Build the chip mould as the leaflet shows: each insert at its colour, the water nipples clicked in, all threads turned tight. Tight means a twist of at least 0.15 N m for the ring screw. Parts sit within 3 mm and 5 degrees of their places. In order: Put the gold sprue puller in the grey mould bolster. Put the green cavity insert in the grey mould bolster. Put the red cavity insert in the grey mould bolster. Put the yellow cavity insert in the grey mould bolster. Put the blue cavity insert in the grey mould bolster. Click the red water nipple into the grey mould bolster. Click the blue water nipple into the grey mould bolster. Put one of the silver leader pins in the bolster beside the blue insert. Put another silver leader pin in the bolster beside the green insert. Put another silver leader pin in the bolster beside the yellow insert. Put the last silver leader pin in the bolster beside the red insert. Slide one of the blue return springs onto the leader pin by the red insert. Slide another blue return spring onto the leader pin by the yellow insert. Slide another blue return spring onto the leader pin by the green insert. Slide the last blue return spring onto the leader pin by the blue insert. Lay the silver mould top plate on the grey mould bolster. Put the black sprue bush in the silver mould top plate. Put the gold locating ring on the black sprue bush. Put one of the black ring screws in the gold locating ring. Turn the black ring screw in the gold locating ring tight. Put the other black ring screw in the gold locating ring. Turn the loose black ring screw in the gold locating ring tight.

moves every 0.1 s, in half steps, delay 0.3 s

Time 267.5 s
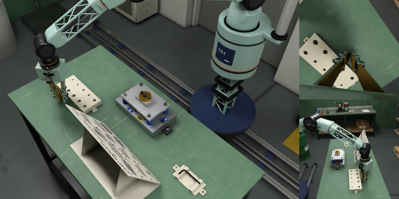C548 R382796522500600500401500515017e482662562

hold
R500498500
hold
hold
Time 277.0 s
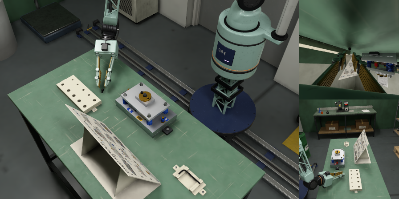C548 R433793543492538408600500491028e475650621

R500504500
hold
R500500498500500500472
hold
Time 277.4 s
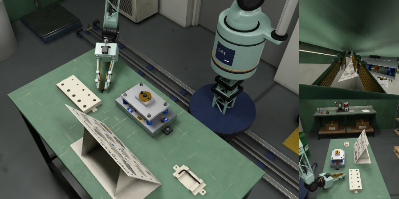C548 R433796543491537408600500491028e474651621

R500500500
hold
hold
hold
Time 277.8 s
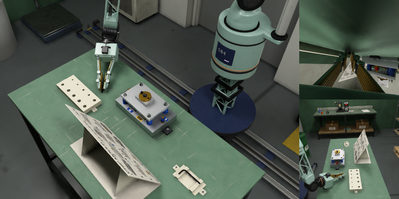C548 R433796543491537408600500491012e474651621

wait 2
R500492500
R500476500
R502446500502500500500
R504418498504498500500
R509398493506494499500
